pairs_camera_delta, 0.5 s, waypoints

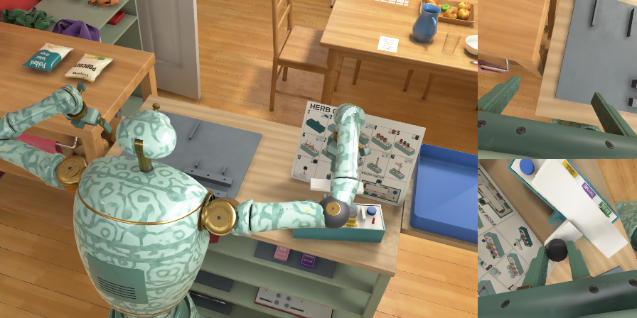R 320 21 1599, -3 69 73, -62 56 -55, 29. L -513 -117 1729, 12 34 93, 95 23 -21, 110. Base. Camera 1391, 2 -70 -72

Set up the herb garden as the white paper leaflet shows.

R: position x=+1 y=+0 z=+1 rotation rx=-2.4 ry=+42.2 rz=+44.9 grip=-29 | L: position x=+0 y=+0 z=+0 | base forward=+0 left=+0 turn_left=+0.0
